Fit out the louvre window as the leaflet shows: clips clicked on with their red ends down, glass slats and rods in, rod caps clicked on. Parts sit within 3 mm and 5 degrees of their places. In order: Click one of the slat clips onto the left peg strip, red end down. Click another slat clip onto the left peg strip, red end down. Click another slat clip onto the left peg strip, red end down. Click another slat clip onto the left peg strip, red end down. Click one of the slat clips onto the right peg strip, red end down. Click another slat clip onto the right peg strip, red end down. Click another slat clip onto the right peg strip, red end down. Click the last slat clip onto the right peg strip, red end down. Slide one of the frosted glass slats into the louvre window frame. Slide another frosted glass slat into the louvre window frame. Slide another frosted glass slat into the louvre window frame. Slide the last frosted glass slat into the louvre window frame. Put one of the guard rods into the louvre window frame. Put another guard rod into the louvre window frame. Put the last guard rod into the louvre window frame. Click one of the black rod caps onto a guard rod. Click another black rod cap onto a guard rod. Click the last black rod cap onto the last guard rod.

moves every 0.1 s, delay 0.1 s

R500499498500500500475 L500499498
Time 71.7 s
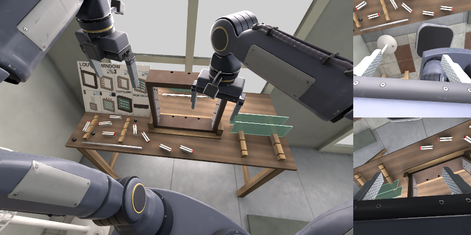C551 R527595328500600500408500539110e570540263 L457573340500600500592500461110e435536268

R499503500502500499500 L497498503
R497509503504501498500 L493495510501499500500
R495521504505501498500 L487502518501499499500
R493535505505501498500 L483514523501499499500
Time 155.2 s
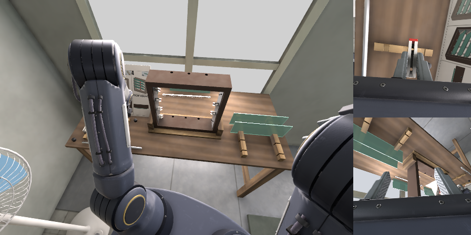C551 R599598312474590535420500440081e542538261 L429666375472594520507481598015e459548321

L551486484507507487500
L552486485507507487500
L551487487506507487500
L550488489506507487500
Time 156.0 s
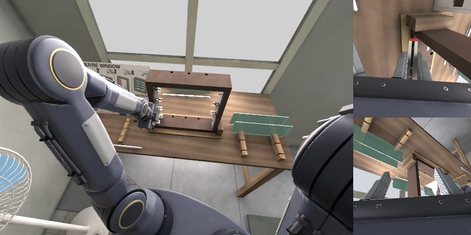C551 R599598312474590535420500440081e542538261 L474655364516590540516458589015e448538299

L555498499506508486500
L553502503506508485500
L552506507505508485500
L551510510505508485500e493527545
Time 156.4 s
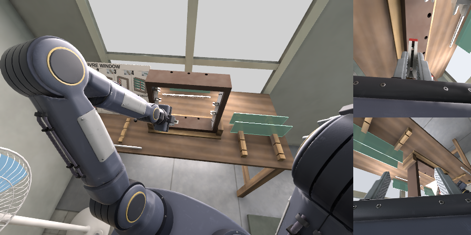C551 R599598312474590535420500440081e542538261 L497656365539581544517447583015e445542306

L551514513505508485500e497534550
L549517515505509485500e497541551
L547519518505508486500e497548550
L544520517504507486500e498551545
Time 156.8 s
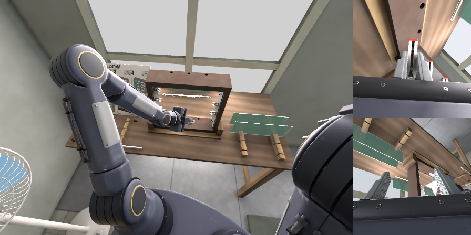C551 R599598312474590535420500440081e542538261 L517661370559569543515439577015e444555326

L542520517504506487500e500553541
L537518515504505489500e501550533
L529513511503504491500e503540523
L520509506502503494500e503527514
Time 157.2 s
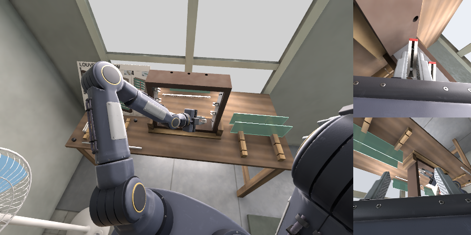C551 R598598312474590535420500440081e542538260 L537670378575553540510431572015e444576343

L512504503502501497500e503515508
L508502501e504509505
L505501499500500499500e502504502
hold
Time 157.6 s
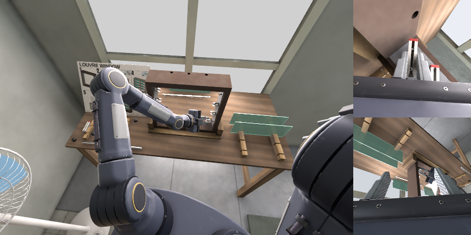C551 R598598312474590535420500440081e542538260 L542672379578548540508429570015e446584347

hold
L499499500
hold
L502500500501501500500
